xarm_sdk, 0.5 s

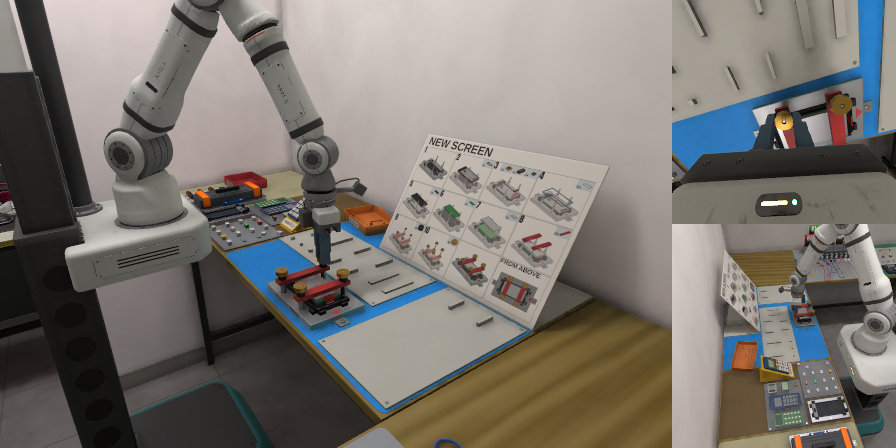R 343 -320 892, 0 0 -100, -21 -98 0, 24. Base. Camera -90 -1068 1305, 49 79 -37, 84 -54 -3
arm.set_servo_cartesian([343.0, -319.7, 892.0, -179.8, -0.1, -11.9])
arm.set_gripper_position(185)
base.move(0.0, 0.0, 0.0)

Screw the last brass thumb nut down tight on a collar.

arm.set_servo_cartesian([343.0, -319.9, 891.8, -179.8, -0.1, -37.5])
arm.set_gripper_position(301)
base.move(0.1, 0.0, 0.0)
